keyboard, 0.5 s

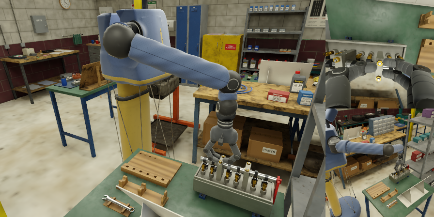R 244 588 744, 0 100 -1, -89 1 46, 12, tips 0 -18 159, 15 17 160, -15 16 160. Camera 763, -1 41 91, 100 2 0

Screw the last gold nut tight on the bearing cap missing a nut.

> a8 q53 x5 thumb 0 5 0 index 0 -6 0 middle 0 -4 0
